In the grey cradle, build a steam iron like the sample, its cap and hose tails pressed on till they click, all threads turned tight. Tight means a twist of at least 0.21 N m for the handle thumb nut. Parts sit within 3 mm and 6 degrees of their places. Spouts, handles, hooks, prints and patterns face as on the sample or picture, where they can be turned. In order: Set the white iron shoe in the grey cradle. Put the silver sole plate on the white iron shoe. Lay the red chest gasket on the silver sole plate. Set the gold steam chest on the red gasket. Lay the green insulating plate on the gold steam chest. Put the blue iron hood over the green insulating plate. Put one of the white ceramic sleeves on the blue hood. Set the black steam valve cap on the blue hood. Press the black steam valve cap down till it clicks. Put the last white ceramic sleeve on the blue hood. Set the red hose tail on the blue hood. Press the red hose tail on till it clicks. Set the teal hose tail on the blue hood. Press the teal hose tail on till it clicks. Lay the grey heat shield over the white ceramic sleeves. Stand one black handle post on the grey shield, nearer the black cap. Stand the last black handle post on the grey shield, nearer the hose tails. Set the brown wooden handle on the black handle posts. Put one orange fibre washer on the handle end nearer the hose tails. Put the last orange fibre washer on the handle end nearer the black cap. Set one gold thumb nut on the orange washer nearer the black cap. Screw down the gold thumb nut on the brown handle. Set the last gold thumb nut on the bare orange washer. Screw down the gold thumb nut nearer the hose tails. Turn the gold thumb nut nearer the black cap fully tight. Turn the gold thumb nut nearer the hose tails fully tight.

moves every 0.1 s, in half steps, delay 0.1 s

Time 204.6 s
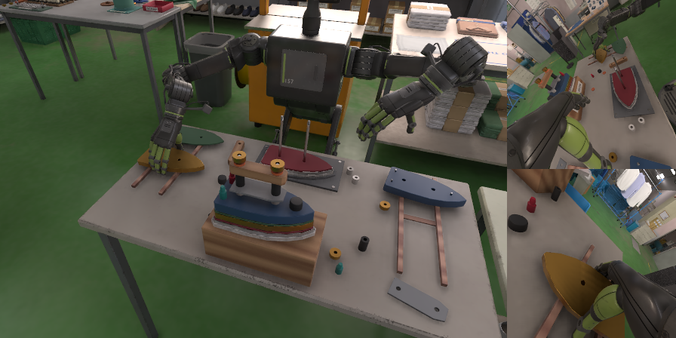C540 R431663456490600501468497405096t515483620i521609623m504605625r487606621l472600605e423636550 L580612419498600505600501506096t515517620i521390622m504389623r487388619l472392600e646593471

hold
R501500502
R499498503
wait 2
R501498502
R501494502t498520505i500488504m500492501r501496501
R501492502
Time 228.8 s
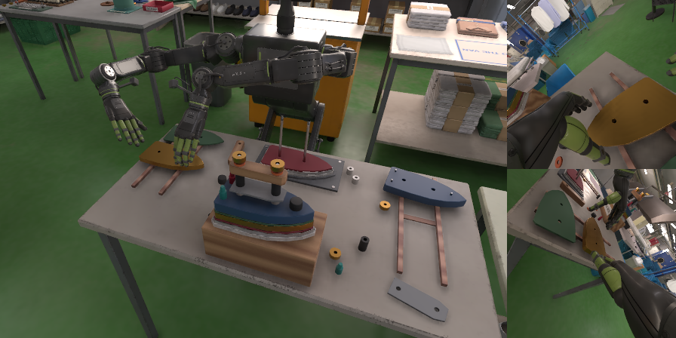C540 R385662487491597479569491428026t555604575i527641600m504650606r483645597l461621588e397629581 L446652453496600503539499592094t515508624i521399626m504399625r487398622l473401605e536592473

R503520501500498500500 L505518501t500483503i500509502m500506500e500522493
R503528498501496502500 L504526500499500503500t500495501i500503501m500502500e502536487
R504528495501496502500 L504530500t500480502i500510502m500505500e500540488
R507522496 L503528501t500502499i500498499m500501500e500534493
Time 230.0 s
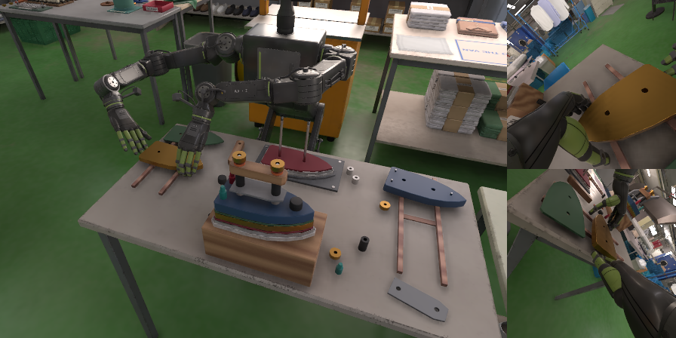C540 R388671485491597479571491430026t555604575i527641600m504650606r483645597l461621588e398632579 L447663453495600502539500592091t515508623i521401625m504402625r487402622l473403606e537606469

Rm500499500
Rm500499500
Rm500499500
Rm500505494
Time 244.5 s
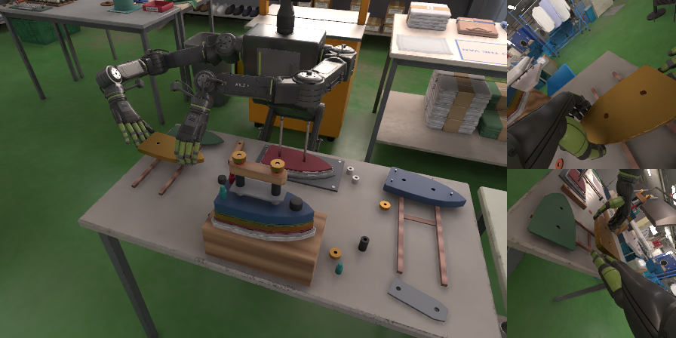C540 R392662483491597479571492430029t555604575i527643598m507653602r483645597l460623585e397631578 L447653451495600502539500592066t514494625i520410625m503415625r487417622l472415609e538607468

Rm495503495
Rm495499501
Rm497495506
Rm500493508
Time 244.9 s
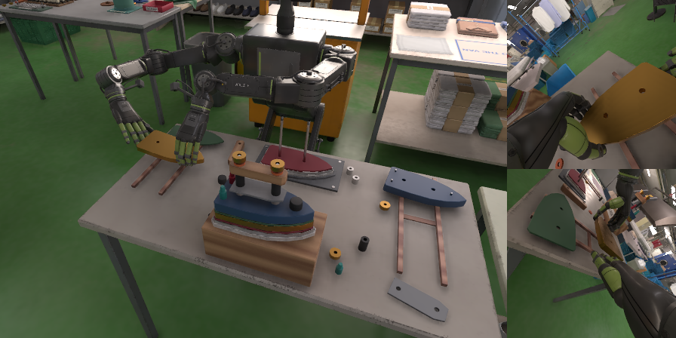C540 R392662484491597479571492430030t555604575i527644597m502654601r483645597l460623585e397631578 L447653451495600502539500592066t515494625i520410625m503415625r487417622l472415609e538607468

R504494500i500501499m504495506
Ri500506491m506498503
R503496501i500506491m504502498
Ri499506491m500504496
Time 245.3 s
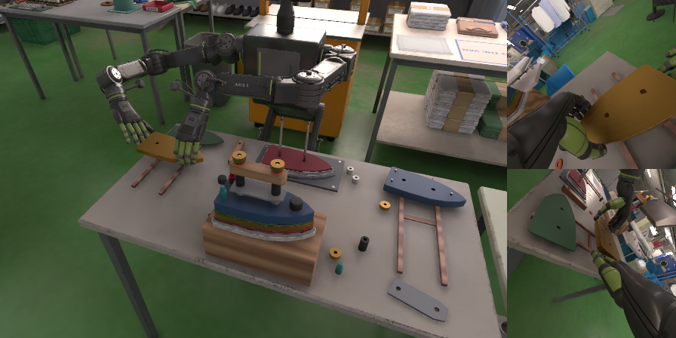C540 R393662483491597479571492430025t555604575i527642599m505646609r483645597l460623585e397631578 L447653451495600502539500592066t515494625i520410625m503415625r487417622l472415609e538607469

Ri499506491m498504496
Ri498506491m497504495
Ri499506491m497505494
Ri500506491m497505493
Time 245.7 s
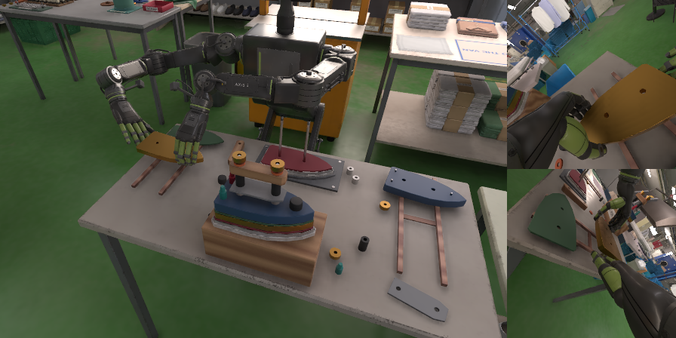C540 R392663483491597479571492430028t555604575i526645596m504650606r483645597l460623585e397631578 L447653451495600502539500592066t515494625i520410625m503415625r487417622l472415609e538607469

Ri501506491m498506492
Ri503506491m500505493 L502494503t500488500i502512500
Ri505505491m503504496
Ri505504491m505501500
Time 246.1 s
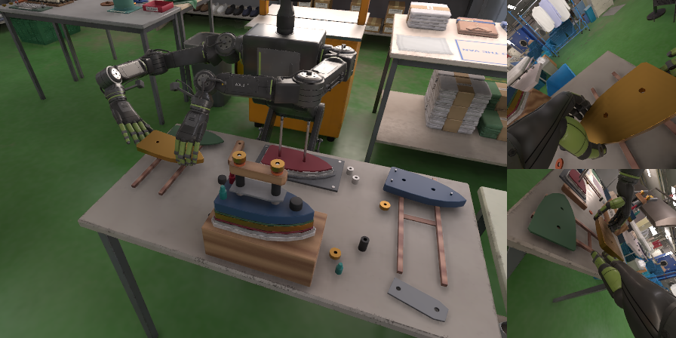C540 R392663483491597479571492430032t555604575i527649590m503654600r483645597l460623585e397631578 L447653451495600502539500592066t514494625i520410625m503415625r487417622l472415609e538607468

Ri503503493m505497505
Ri500504493m504493508
R504496500i496505492m500494507
Ri493505491m497498501
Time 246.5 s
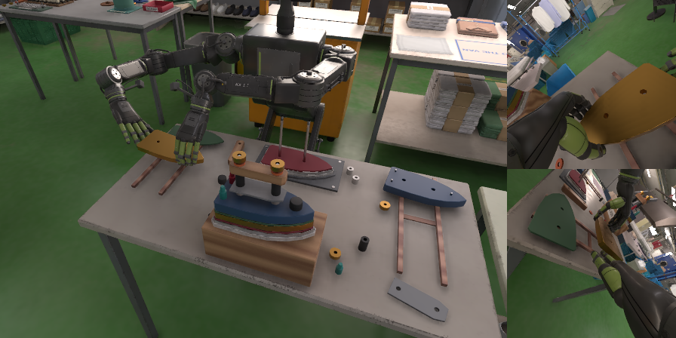C540 R392663483491597479571492431030t555604575i531649590m508650606r483645597l460623585e397631578 L447653451495600502539500592066t514494625i521410625m503415625r487417622l472415609e538607468

Ri490504493m496502498
Ri491502496m498502497
Ri496501498
Ri502499502
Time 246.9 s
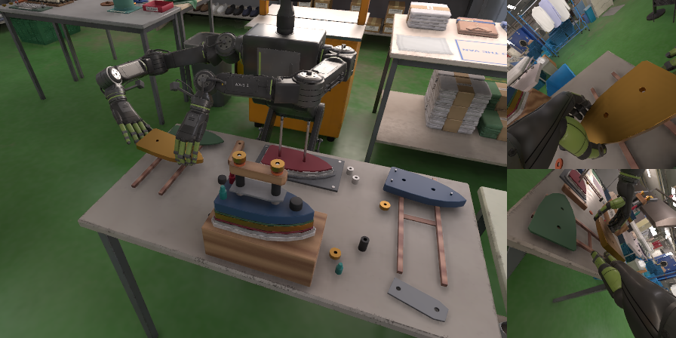C540 R392663483491597479572492431031t555604575i521650588m505650605r483645597l460623585e397631578 L447653451495600503539500592066t515494625i521410625m503415625r487417622l472415609e538607469

R504496500i509498503
R504498500i514497503m500501500 L502498503
R505502501i514497501 L502502503
R504506502i509498500 L501506502t503489500
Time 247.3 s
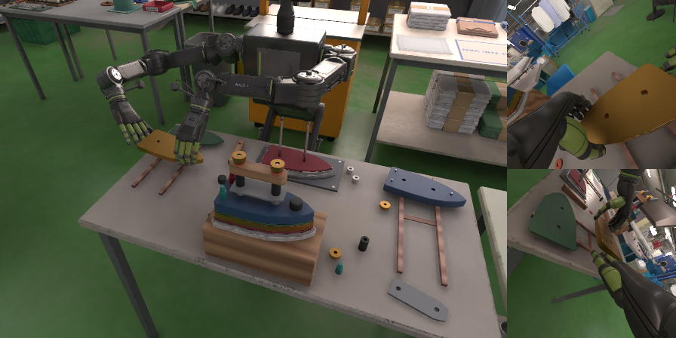C540 R393663483491597479571492430028t555604575i532644596m505651605r483645597l460623585e397631578 L447653452495600502539500592066t513494625i522410626m503415625r487417622l472415609e538607469

R503508501i499499500 L503508501
R504510500i487502498m499501497 L503508501t506489500i499511500
R504508500i483505496m499504493 L503508501
R505504501i483505495m499506491 L501506502
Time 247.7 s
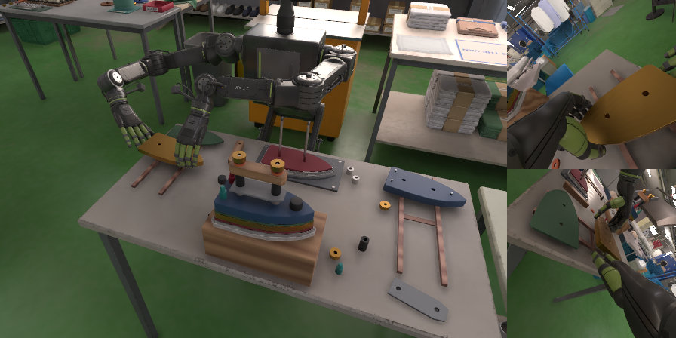C540 R393666483491597479571492430026t555604575i529640599m504650606r483645597l460623585e398632578 L447656451495600502540500592066t514494625i522411625m503415625r487417622l472415609e538609468

R505502501i485502496m501506492 L502502503
Ri497501499m503506493
Ri508500501m505504497
Ri510499502m507499503
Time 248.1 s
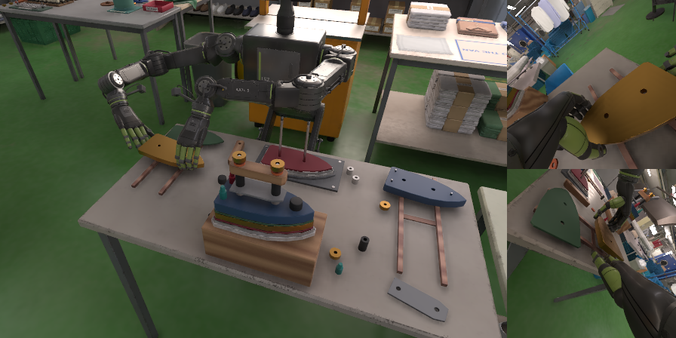C540 R393667483491597479571492430029t555604575i517645594m502652602r483645597l460623585e398632579 L447657451495600502539500592066t514494625i521411625m503415625r487417622l472415609e538610468

Ri508498502m507496506
Ri503500500m501499501r500499501
Ri503502498 Lt505488500
R503496501i504503497r500499501
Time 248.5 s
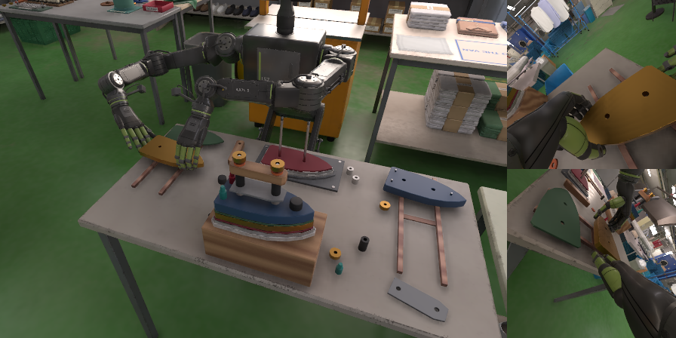C540 R393667483491597479571492430025t555604575i525640600m508649608r483644598l460623585e398632579 L447657451495600502540500592066t514494625i522411626m503415625r487417622l472415609e538610468

Rr500499501
Rm500503496
Ri501503497
Ri499503497r500500501
Ri498502498
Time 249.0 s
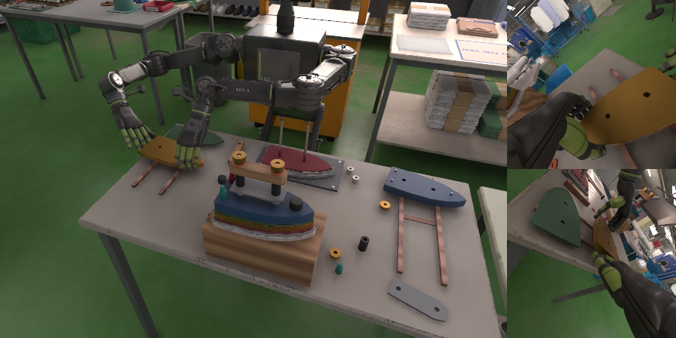C540 R393667483491597479571492430024t555604575i528640601m507647610r483643599l460623585e398632579 L447657452495600502540500592066t514494625i522411626m503415625r487417622l472415609e538610468

Ri497501498 L501494502
Ri497501498r500503497 Lt506488500m501500500
Ri498501498r500503497
Ri501503497r500502498
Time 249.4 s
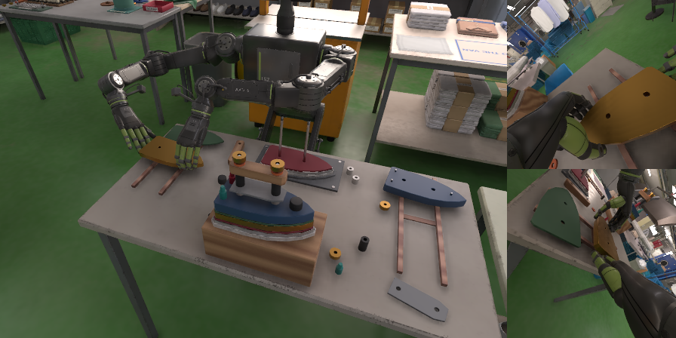C540 R393667483491597479571492430023t555604575i525638603m507647610r482643600l460623585e398632579 L447657452495600502540500592066t515494625i522411626m504415625r487417622l472415609e538610468

Ri503503497r501501498
Rr502501498
Ri504503497
Rr501503497
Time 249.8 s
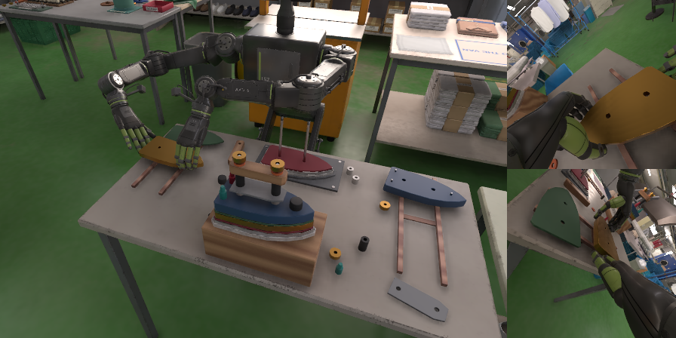C540 R393667483491597479571492430023t555604575i525638603m507647610r483643600l460623585e398632579 L447657452495600502540500592066t515494625i522411626m504415625r487417622l472415609e538610468

Ri503503497r500503496
Rr499503496
Rr498503496
Ri501503497r497502498
Ri500503497r497500500
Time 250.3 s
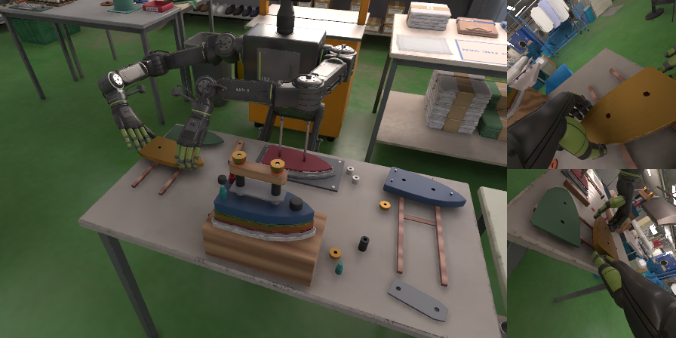C540 R393667483491597479571492430023t555604575i527638603m507647610r483643599l460623585e398632579 L447657452495600502540500592066t515494625i522411626m504415625r487417622l472415609e538610468

Ri499503497r498500500
Rr501500500
Ri499503497r502500500
Rr503500500
Ri500503497r503500500
Ri501503497r503500501
Ri502503497r503499501
